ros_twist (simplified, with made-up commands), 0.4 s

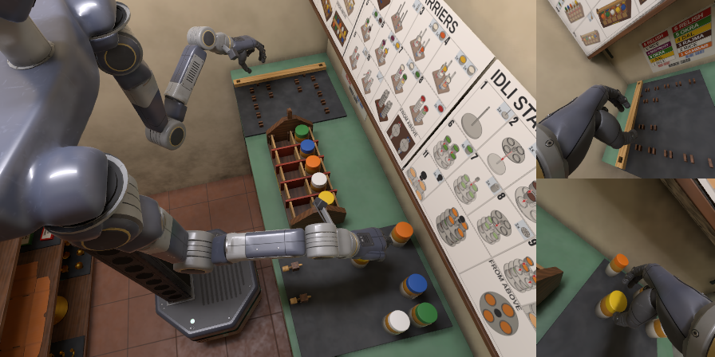R 571 -249 112, 14 0 -99, 99 2 14, 58, tips 15 10 124, 24 83 125, 6 83 125, -10 40 66, -22 39 60. L 425 457 191, 26 5 -96, -84 -47 -25, 45, tips 15 -17 124, 24 -77 125, 6 -77 125, -10 -41 66, -22 -39 59. Base. Camera 308 -485 944, 6 52 -85, 97 -22 -6

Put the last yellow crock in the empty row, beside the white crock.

right_twist: {linear: {x: -0.002, y: 0.002, z: -0.048}, angular: {x: 0.00, y: 0.00, z: 0.00}}
right_gripper: {position: 0.044}
right_thumb: {thumb_x: 0.001, thumb_y: 0.015, thumb_z: 0.000}
right_index: {index_x: -0.001, index_y: -0.009, index_z: 0.000}
right_middle: {middle_x: 0.000, middle_y: -0.009, middle_z: 0.000}
right_ring: {ring_x: 0.000, ring_y: 0.000, ring_z: 0.000}
right_little: {little_x: 0.002, little_y: 0.000, little_z: 0.000}
left_twist: {linear: {x: 0.000, y: 0.000, z: 0.000}, angular: {x: 0.00, y: 0.00, z: 0.00}}
left_gripper: {position: 0.045}
left_thumb: {thumb_x: 0.000, thumb_y: 0.000, thumb_z: 0.000}
left_index: {index_x: 0.000, index_y: 0.000, index_z: 0.000}
left_middle: {middle_x: 0.000, middle_y: 0.000, middle_z: 0.000}
left_ring: {ring_x: 0.000, ring_y: 0.000, ring_z: 0.000}
left_little: {little_x: 0.000, little_y: 0.000, little_z: 0.000}
cmd_vel: {linear: {x: 0.000, y: 0.000}, angular: {z: 0.000}}
